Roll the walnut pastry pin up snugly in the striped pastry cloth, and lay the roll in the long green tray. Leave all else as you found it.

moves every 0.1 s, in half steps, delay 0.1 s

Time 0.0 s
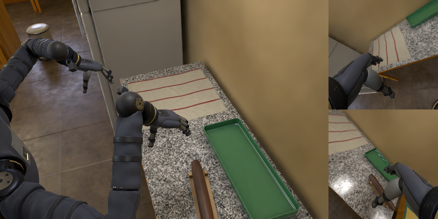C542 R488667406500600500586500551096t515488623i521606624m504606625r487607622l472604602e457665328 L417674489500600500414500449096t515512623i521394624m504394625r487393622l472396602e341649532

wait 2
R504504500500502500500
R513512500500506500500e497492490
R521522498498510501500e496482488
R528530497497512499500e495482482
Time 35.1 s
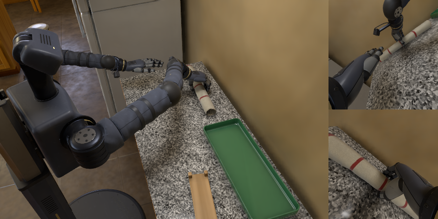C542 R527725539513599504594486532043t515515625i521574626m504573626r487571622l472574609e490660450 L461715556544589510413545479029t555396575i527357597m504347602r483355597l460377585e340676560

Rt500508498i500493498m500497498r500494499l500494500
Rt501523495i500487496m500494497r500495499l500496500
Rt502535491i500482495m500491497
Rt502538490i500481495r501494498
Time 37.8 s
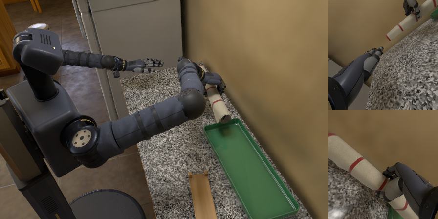C542 R539704502514599505593485534041t517515625i521572626m504570626r488568622l472565610e508642414 L461715556544589510413545479029t555396575i527357597m504347602r483355597l460377585e340676560

R536500393500498500500
R536498393500498500500
R536500393500498500500
R536500393500498500500e490508395
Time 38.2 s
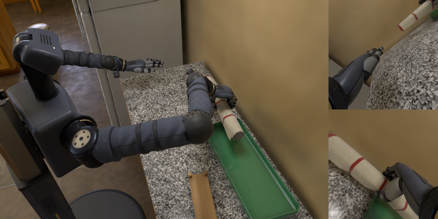C542 R547704478515599506592484536041t517515625i521572626m504570626r488568622l472565610e511643390 L461715556544589510413545479029t555396575i527357597m504347602r483355597l460377585e340676560

R536500393500498500500e483510398
R536500393500496500500e476516399
R536500393l500499500
R536498393500498500500
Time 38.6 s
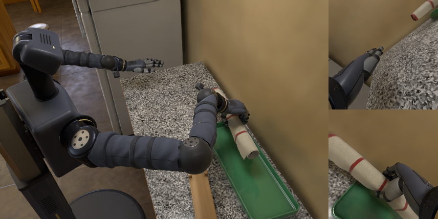C542 R555704455515599506591484538041t517515625i521572626m504570626r488568622l472565610e507646367 L461715556544589510413545479029t555396575i527357597m504347602r483355597l460377585e340676560

R536498393500498500500
R533500396500498500500
R532500402499498498500
R527498418
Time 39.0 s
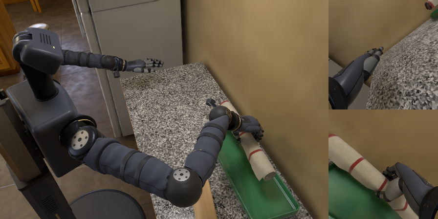C542 R562705432515599507590484539041t517515625i521572626m504570626r488568622l472565610e499652348 L461715556544589510413545479029t555396575i527357597m504347602r483355597l460377585e340676560

R521498437502498499500
R512498462
R506498486500500500500
hold
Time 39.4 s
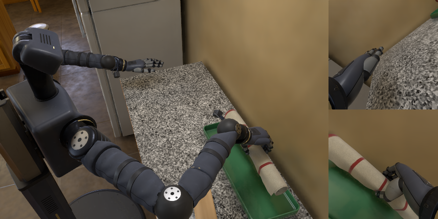C542 R566705420516598508590483540041t517515625i521572626m504570626r488568622l472565610e492657339 L461715556544589510413545479029t555396575i527357597m504347602r483355597l460377585e340676560

hold
hold
R497498499
hold
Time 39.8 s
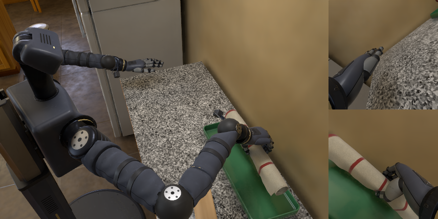C542 R567705421516599507590483540041t517515625i521572626m504570626r488568622l472565610e492657340 L461715556544589510413545479029t555396575i527357597m504347602r483355597l460377585e340676560

L498500501
hold
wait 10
R498514501501508497500
R497532499503514496500
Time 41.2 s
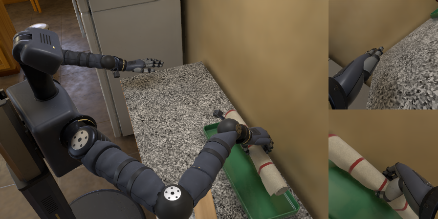C542 R566705421516599507590483540041t517515625i521572626m504570626r488568622l472565610e492657340 L461715556544589510413545479029t555396575i527357597m504347602r483355597l460377585e339676560

R497546499503510496500
R497548499
R490544498501500497500
R484534495
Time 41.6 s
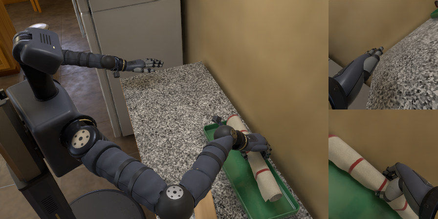C542 R566714421518598507592480534041t517515625i521572626m504570626r488568622l472565610e493658340 L461715556544589510413545479029t555396575i527357597m504347602r483355597l460377585e339676560

R477524494498500501500
R471518493497500504500
R473516492498500505500
R476514492499500507500
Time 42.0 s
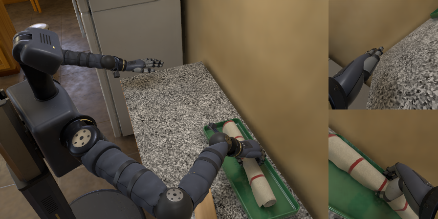C542 R562721419518598506592481534041t517515625i521572626m504570626r488568622l472565610e492660339 L461715556544589510413545479029t555396575i527357597m504347602r483355597l460377585e339676560

R482510496499500507500
R487504498497500506500
R493502499
hold
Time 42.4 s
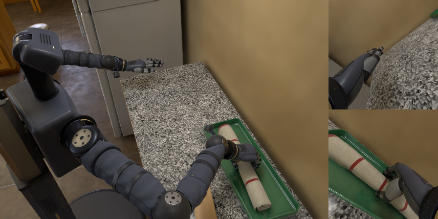C542 R558723418514599505593486534041t517515625i521572626m504570626r488568622l472565610e491660338 L461715556544589510413545479029t555396575i527357597m504347602r483355597l460377585e339676560

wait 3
Ri499480495
Rt500527494i500488497m500496498r500502500l500506501
Rt499506500i500504500m500509500r500512500l500514501
Rt498491500i500516500m500515500r500518500l499521500
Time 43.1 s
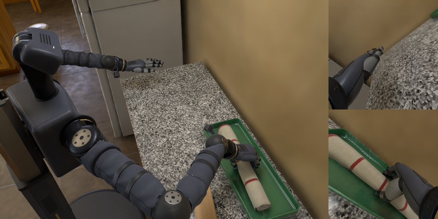C542 R557723418513599505593486534041t517515625i521572626m504570626r488569622l472566610e491660338 L461715556544589510413545479029t555396575i527357597m504347602r483355597l460377585e339676560

Rt499487500i500516499m500517500r500515500l499520498
Rt499485499i500514498m500513499r500512499l501512498
Rt500494499i500505499m500506499l501506498
Rt500499500
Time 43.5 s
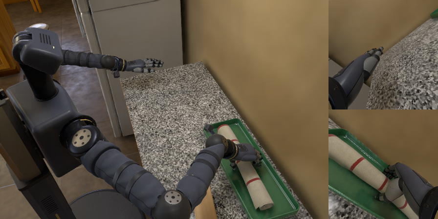C542 R557723418513599505593486534069t515505624i521589625m504588626r488587622l472589609e491660338 L461715556544589510413545479029t555396575i527357597m504347602r483355597l460377585e339676560

Ri500499500r500501500
R500498500i500499500
R500496500
R500494500
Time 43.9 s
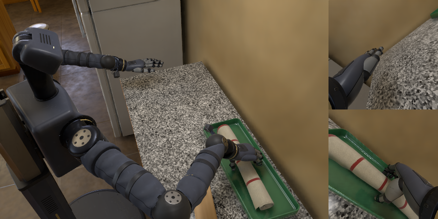C542 R557723418513599505593486534071t515504624i521590625m504590625r488590621l472592608e491660338 L461715556544589510413545479029t555396575i527357597m504347602r483355597l460377585e339676560

R500492500
R500488500
R499480498
R499468498
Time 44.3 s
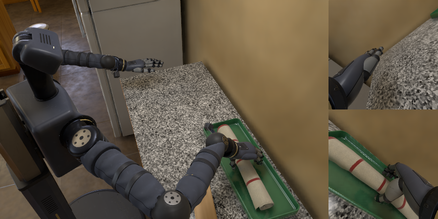C542 R557721418513599505593486534071t515504624i521590625m504590625r488590621l472592608e491660338 L461715556544589510413545479029t555396575i527357597m504347602r483355597l460377585e339676560

R497454499
R493442499
R484434495
R469430492499500503500
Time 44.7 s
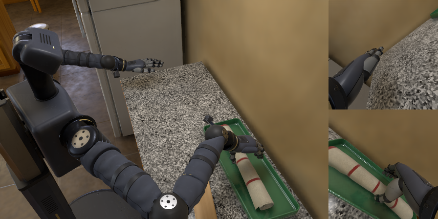C542 R556710418513599505593486534071t515504624i521590625m504590625r488590621l472592608e489660336 L461715556544589510413545479029t555396575i527357597m504347602r483355597l460377585e339676560

R455430488498502505500
R450438486498502505500
R450448486498502505500
R460460489
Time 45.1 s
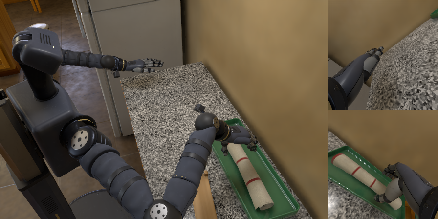C542 R547696415510599504594489533071t515504624i521590625m504590625r488590621l472592608e485661332 L461715556544589510413545479029t555396575i527357597m504347602r483355597l460377585e339676560

R470470491497500504500
R484482495
R495494498499500503500
R500500500
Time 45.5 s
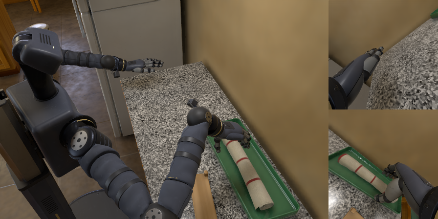C542 R541691414509600503594491533071t515504624i521590625m504590625r488590621l472592608e483661330 L461715556544589510413545479029t555396575i527357597m504347602r483355597l460377585e339676560

hold
hold
hold
hold
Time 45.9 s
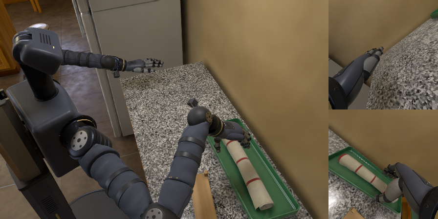C542 R541691414508600503594491533071t515504624i521590625m504590625r488590621l472592608e483661331 L461715556544589510413545479029t555396575i527357597m504347602r483355597l460377585e339676560

hold
hold
hold
hold
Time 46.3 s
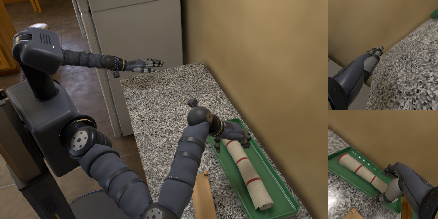C542 R541691414508600503594492533071t515504624i521590625m504590625r488590621l472592608e483661331 L461715556544589510413545479029t555396575i527357597m504347602r483355597l460377585e339676560

done
